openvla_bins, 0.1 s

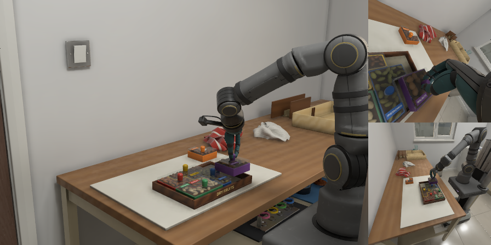R 148 99 1179, 0 97 25, 37 -24 90, 8, tips 13 29 104, 20 50 105, 4 51 105. Base. Camera 498, 1 -97 -25

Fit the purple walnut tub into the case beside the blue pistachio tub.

127 131 129 128 128 128 0 128 127 128 129 129 128 128 128 128 128 128 128
